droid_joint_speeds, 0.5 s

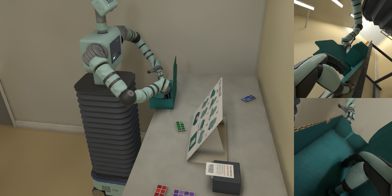R joints 45 32 -62 94 83 -60 -10, 395 -5 15, 2 1 -100, 10 100 1, 65, tips 13 2 106, 17 78 106, 3 81 106. L joints 3 72 -51 94 -10 58 20, 302 276 23, 30 -64 -70, -29 64 -71, 35, tips 13 -16 104, 18 -63 105, 4 -63 105. Torso joints 347. Base. Camera 687 -1520 922, -24 84 -49, 97 23 -7

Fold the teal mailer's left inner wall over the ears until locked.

[0.00, 0.00, 0.00, 0.01, 0.00, 0.00, 0.01, 0.03, -0.001, -0.018, -0.004, 0.000, 0.008, -0.003, 0.000, 0.003, 0.000, 0.02, 0.14, 0.09, 0.23, 0.09, -0.03, 0.09, 0.58, -0.002, 0.000, 0.000, 0.000, 0.001, 0.000, 0.000, 0.000, 0.000, 0.000, 0.000, 0.000, 0.000]
